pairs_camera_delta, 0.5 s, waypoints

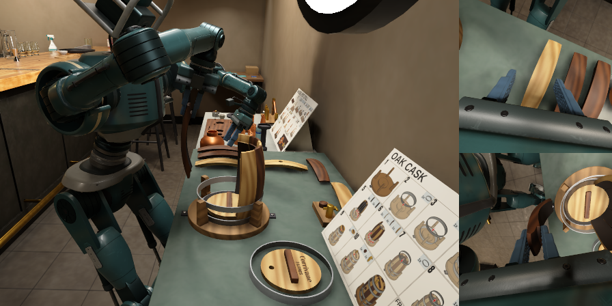R -115 -116 902, -31 89 34, 95 27 16, 20. L -4 -49 1264, -52 84 16, -21 -31 93, 66. Base. Camera 531, 4 -93 -36

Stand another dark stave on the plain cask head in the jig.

R: position x=+17 y=+40 z=-99 rotation rx=+1.3 ry=-37.0 rz=-15.1 grip=-20 | L: position x=-13 y=+15 z=+20 rotation rx=+2.6 ry=+10.8 rz=+4.0 | base forward=+0 left=+0 turn_left=+0.0
